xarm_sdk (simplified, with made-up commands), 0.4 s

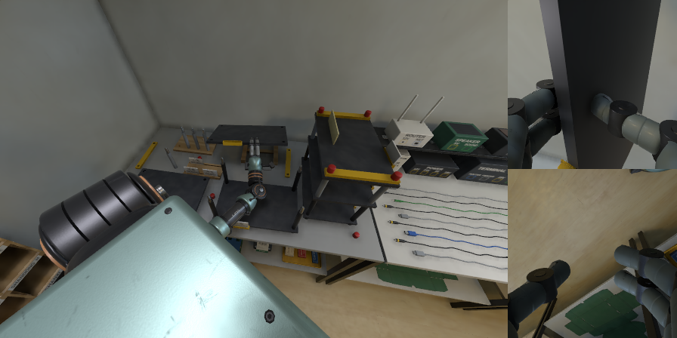R 227 -301 812, 9 -15 -98, 21 97 -13, 36, tips 0 -27 145, 12 26 147, -12 26 147. L 571 435 1008, 72 64 27, 19 18 -96, 4, tips 0 7 138, 12 -15 146, -12 -15 146. Base. Head 40 50. Camera 111 51 1542, 49 41 -77, 64 -77 0
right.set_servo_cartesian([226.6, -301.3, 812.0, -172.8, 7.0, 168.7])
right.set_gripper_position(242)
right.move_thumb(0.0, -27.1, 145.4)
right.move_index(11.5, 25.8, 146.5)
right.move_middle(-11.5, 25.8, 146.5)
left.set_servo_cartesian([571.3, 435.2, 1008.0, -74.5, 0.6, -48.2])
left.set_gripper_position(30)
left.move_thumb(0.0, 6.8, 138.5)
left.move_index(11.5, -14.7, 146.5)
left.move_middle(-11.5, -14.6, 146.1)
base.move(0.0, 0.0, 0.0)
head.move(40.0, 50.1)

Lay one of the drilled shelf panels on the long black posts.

right.set_servo_cartesian([226.8, -301.6, 811.7, -172.8, 7.0, 168.7])
right.set_gripper_position(245)
right.move_thumb(0.0, -27.4, 145.5)
right.move_index(11.5, 26.3, 146.6)
right.move_middle(-11.5, 26.3, 146.6)
left.set_servo_cartesian([485.9, 428.9, 1045.7, -67.4, 1.2, -46.9])
left.set_gripper_position(0)
left.move_thumb(0.0, -10.2, 132.5)
left.move_index(11.5, 15.5, 127.3)
left.move_middle(-11.5, 15.3, 127.2)
base.move(0.1, -0.1, 0.0)
